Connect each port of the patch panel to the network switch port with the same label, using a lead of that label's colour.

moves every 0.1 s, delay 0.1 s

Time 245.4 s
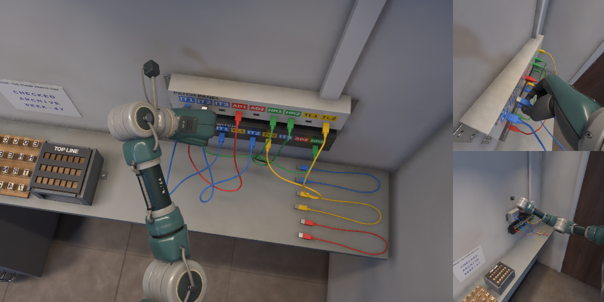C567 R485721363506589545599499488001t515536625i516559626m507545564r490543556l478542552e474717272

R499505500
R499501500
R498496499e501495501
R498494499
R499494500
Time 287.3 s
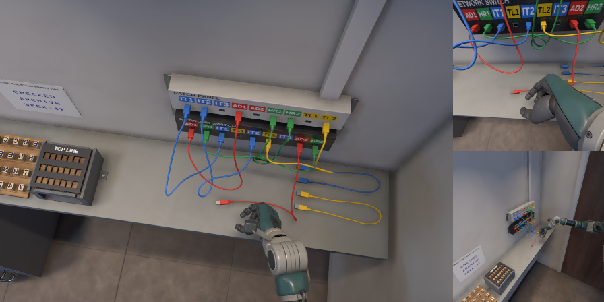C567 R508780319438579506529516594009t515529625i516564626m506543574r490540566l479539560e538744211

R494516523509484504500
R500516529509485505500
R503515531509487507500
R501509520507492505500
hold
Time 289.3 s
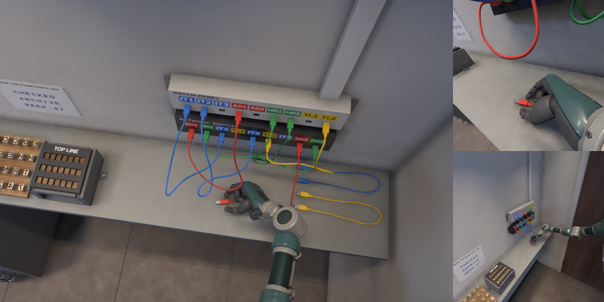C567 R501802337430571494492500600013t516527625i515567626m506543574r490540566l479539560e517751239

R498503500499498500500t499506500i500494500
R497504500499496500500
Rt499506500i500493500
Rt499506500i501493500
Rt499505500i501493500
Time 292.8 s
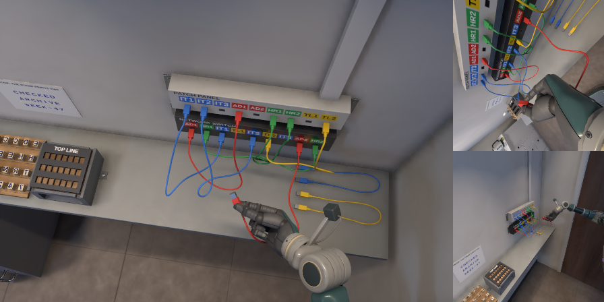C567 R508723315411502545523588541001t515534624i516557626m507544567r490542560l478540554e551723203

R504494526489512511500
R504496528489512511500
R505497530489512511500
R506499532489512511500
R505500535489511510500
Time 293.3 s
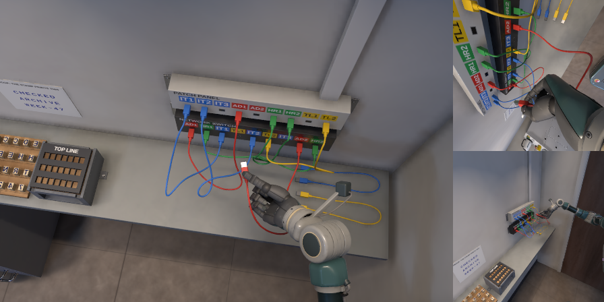C567 R512721332423496564510598518001t515534624i516557626m507544567r490542560l478540554e546725218

R504500537490510510500
R504501539491510509500
R504503538492509507500m500500501l501500501
R503503535494508506500i501493498
R501502521496505504500t500507498i501492497
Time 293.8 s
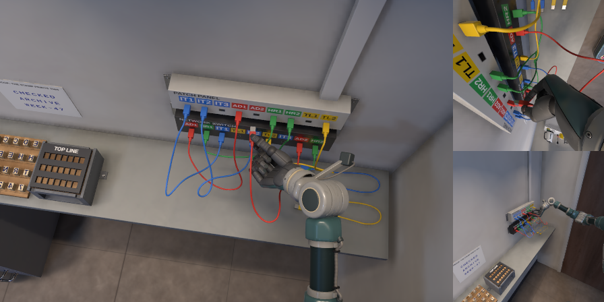C567 R515722353435497576496600501001t515534624i516557626m507544568r490542560l479540554e538724238

Rt500509498i501491497m500500499r500500499l500500499
R499498498t500507498i501492497m500500498r500500498
Rt501506499i501494499m500500499r500500499
hold
Rm500500501r500500501l500500501
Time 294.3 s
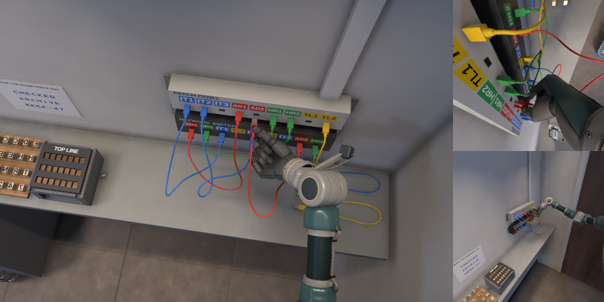C567 R516722355436497577495600500001t515535625i516558626m507544566r490542559l478540553e537724239

Ri501492498
hold
hold
hold
R500500501498501498500t500507498
R502500504496502496500
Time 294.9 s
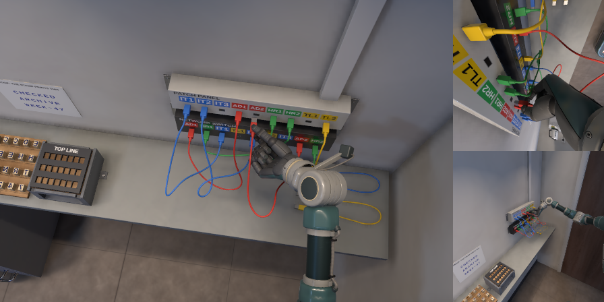C567 R516722355436497577495600500001t515534625i516557626m507544567r490542560l478540554e537724240

R502499505495503495500
R502499505496503496500
R501499504497502497500
R499499502499501499500
R497498502t501508498i501492497
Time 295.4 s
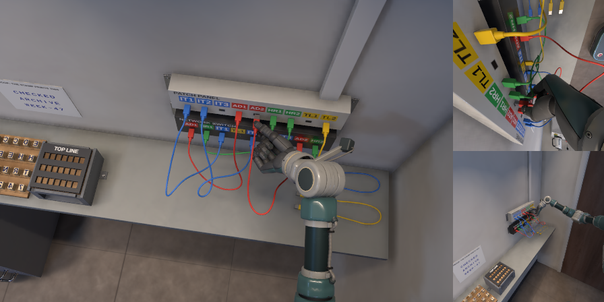C567 R518723358440507580502600493001t514535625i516557627m507544567r490542560l478540554e535720243

R495499502i502491497
R493499502t503510498i502490497m500500499r500500499l501500499
R493499501t503510497i502488496m500500498r500500498
R497499501t503511497i502487496m500500497r500501497l500501498
R501499500t502512496i502486495m500500497
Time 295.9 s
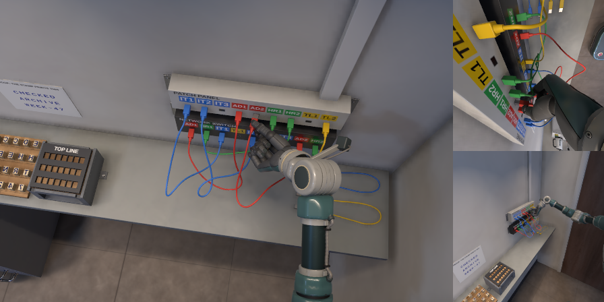C567 R516723358440507580501600493000t514535625i516557626m507545566r490542559l479540553e535721244

R503499499r500501498l500501498
R503499500
R500499500
R496499501
hold
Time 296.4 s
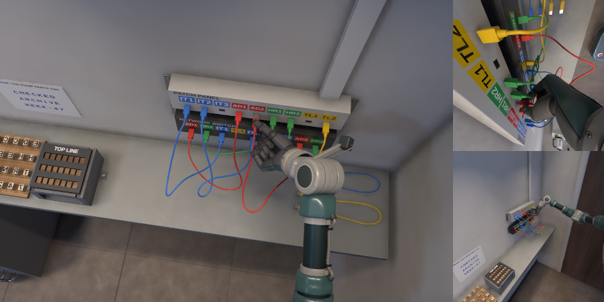C567 R517723359440506580501600493000t513535624i516557626m507545564r490543556l478542551e535720244

R497499502
hold
hold
hold
hold
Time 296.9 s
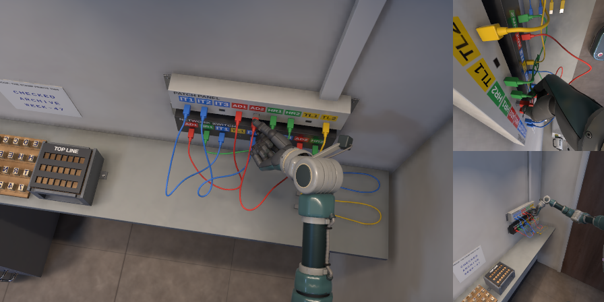C567 R517723359440507580501600493000t513536624i516557626m507545564r490543556l478542551e534720244

hold
hold
R499499502t503514496i503484495
R499499503500501500500t504518494i504480493
R498499504500507500500t504519494i504479492
R497498504499514499500m500501499e504500493
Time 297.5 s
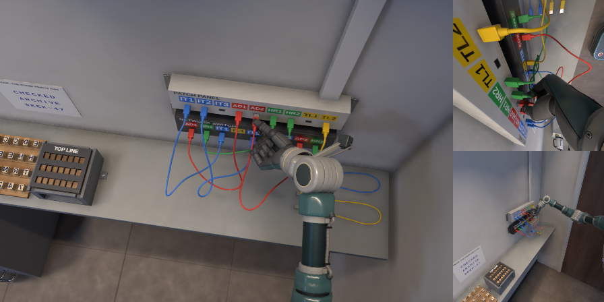C567 R517723360443507582501600492000t513537624i525557627m507544564r490543556l478542551e534720244

R496498503499518499500e505500493
R494498500500517500500t503508497i494494497e504502494
R495499498500513500500t502500500i494500500m500500501e502502497
R496499498499509500500t503496502i495502501m500499502r500499501l500499502
R491494501501506499500t505498501i498499499m500499503r500499502e490512507
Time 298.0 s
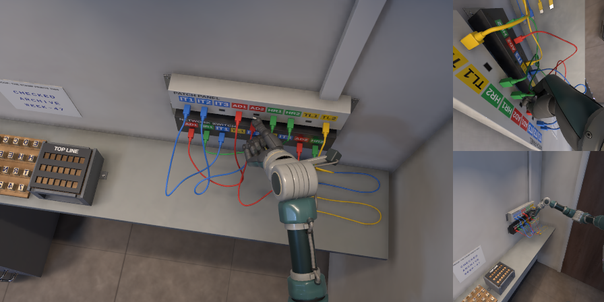C567 R517723361466508594499600491000t509547621i518545623m507545564r490543557l478541551e536721242

R489491503502504498500t507501500i500498499l501499502e469533519
R497500499499507500500t507503500i500497499e453548523
R505508495498507501500t508504499i501496498e464536514
R505507495t508505499i501495498e484516504
R503500497500501500500t508506498i501494497m500500499r500500499l500501499
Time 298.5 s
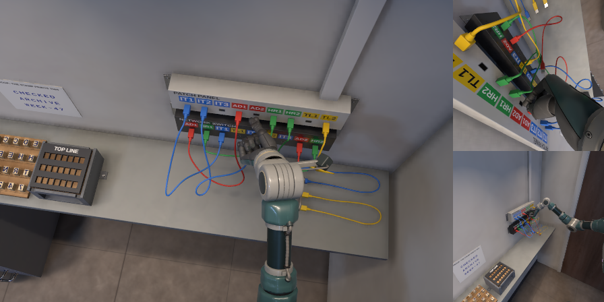C567 R516723362475509596499600491000t508547621i518544623m507544566r490542559l479540553e522736249

Rt507499501i499500500m500500497r500501497l500501498
Rt506496502i499504502m500500499r500501499l500501499
Rt506496502i500504502m500500501r500500501l500500501
Rm500500503r500499502l500499502
Rt506497501i501503501r500499502l500499502
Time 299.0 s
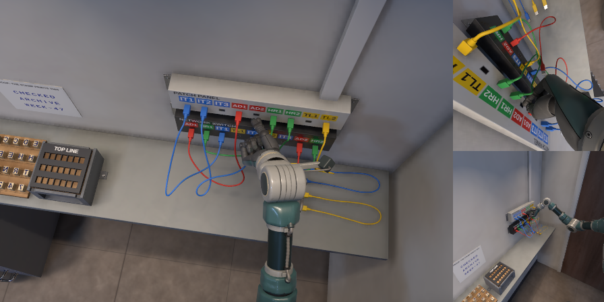C567 R517723361475509596499600491000t508545621i518545624m507544565r490542558l478541553e521736249

Ri501504501m500500502
Rr500500501l501500501
Rt504496501i500504502
Rt504496501i500504502
hold
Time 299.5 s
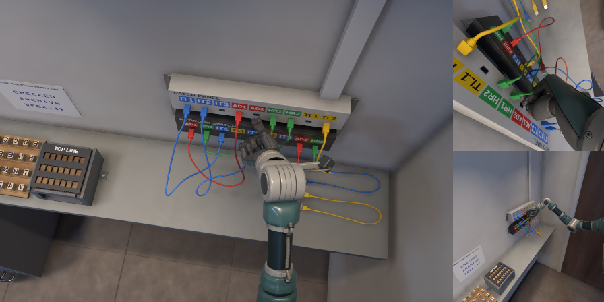C567 R517723361475509596499600491000t509545621i519546624m507544567r490542560l479541554e521736249

Rt504497501i501503501
R499499495t504496502i501505502m500499501r500500501l500500501
R500499488t504490502i499512503m500499503r499500502l500500502e497508497
R501499479500500498500t504482503i497521503m500500505r499500503l500500503e494515494
R501498470500498494500t504482502i497521501m500500506r500501503l500500502e494519490
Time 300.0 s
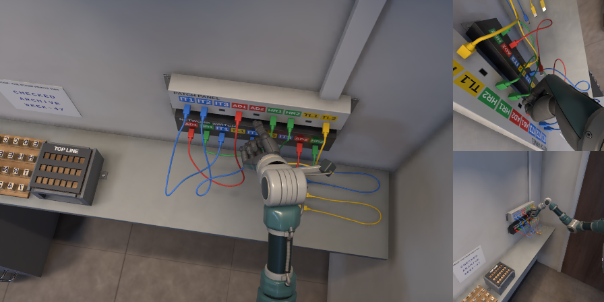C567 R517723357475509596500600490000t512535623i519555627m507543570r490542562l479540556e520740247

R501496464500496489500i498515499r500500502l500500502e495519487
R501495460500495485500i498508499r500500502e502515482
R500494459500495483500e513509476
R499495458500494482500t501500501r500499501l500499501
R499497462500494482500i499500500r500499501
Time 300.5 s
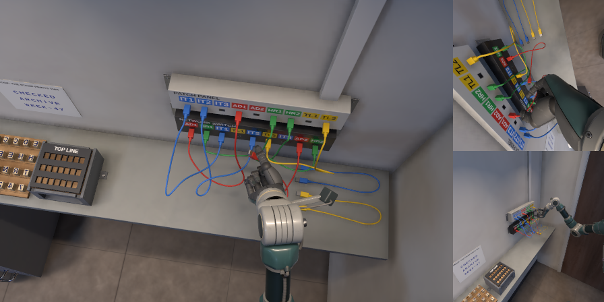C567 R518721336470516594526596492018t514524624i516570626m507543575r490542565l478540558e524747236

R500501468500494482500
R500505475500494482500r500499501l501499501
R500509482500494482500
R500512486500494482500
R501514489500494482500
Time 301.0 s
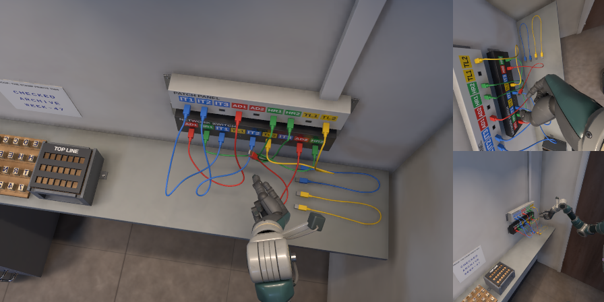C567 R519725324467527591557582497017t514524624i515570626m507543575r490540566l479539560e531748223

R501515492501494482500
R501516493501494482500
R501518494500494482500
R502518495500494482500e510496479
R502517495500494482500
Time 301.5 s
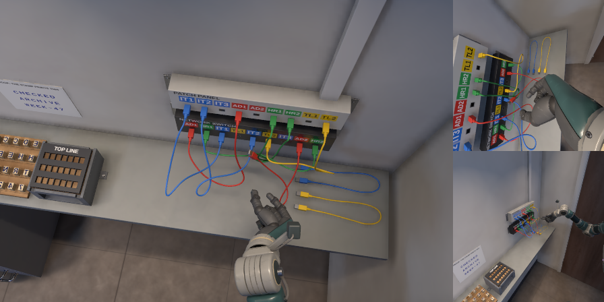C567 R520735320467537587581559505017t514524624i515570626m507543575r490540566l479539560e536747211

R501517494500494483500
R500514495500495486500
R499507497
hold
hold
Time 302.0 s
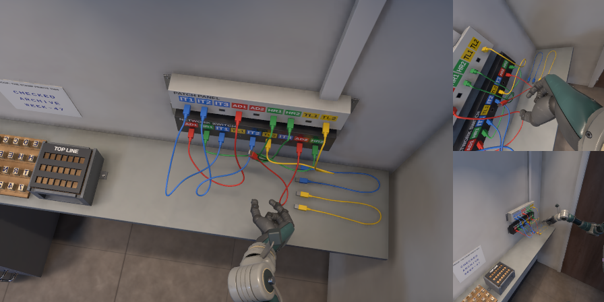C567 R521741319469543585590543511017t514524624i515570626m507543575r490540566l479539560e538747206

R500502501505495496500t501501500i500497500
R502504503509490492500t501506499i501493499m500500499r500500499l500501499
R502505503511487491500t500502500i500497500m499500500r501500500l500501500
R502503503511487491500t500505499i500495499m500500499r500500499
R501504503511487491500t500500501i500501500m499500500r500500501e506492479
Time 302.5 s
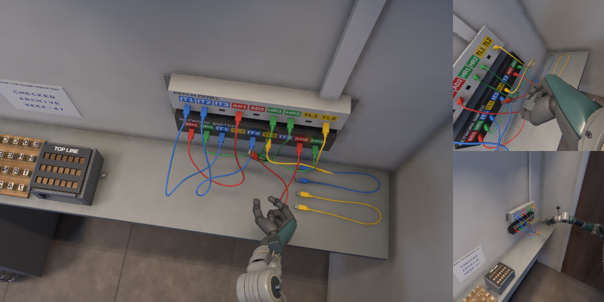C567 R522743320459535584590529532011t515528624i515565625m506543574r491540566l479539560e539746196

R501504504511487492500i500501500
R501505504511487492500t500498500m500500501
R502504504511488491500
R502504503511488491500
R501504504512488491500
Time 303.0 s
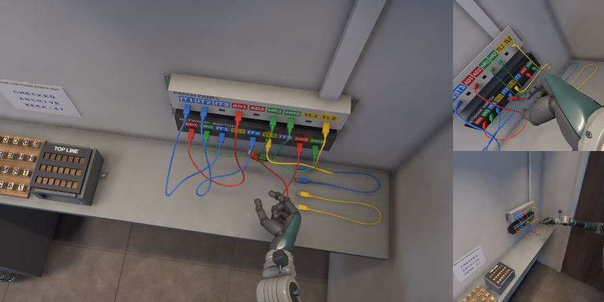C567 R523745323445527579583506556012t515527624i516566625m506543575r490540566l479540560e541742190

R501504504512489490500
R501504505513490490500
R501504505513491490500
R500505505514493490500
R500504505515495489500
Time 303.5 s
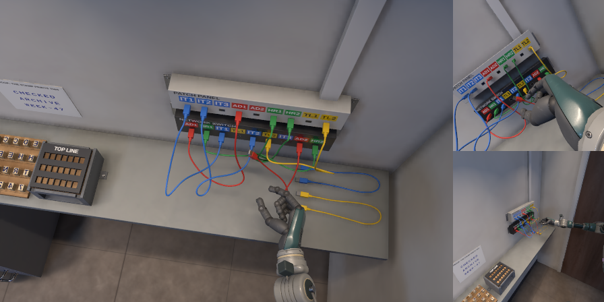C567 R524747326436520574570477567013t515527624i516566625m506543575r490540566l479540560e541743192

R499505504515496489500
R499505504515498489500
R499506505515501489500
R499506505515503490500
R499505505516504491500
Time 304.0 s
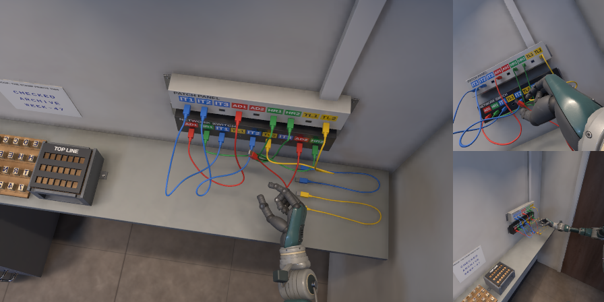C567 R524750329438512577561446558013t515527624i516566625m506543575r490540567l479540560e531755198

R498505506516505491500
R497506507515506490500
R496505509514507490500
R496505510514509491500
R494505513513511491500
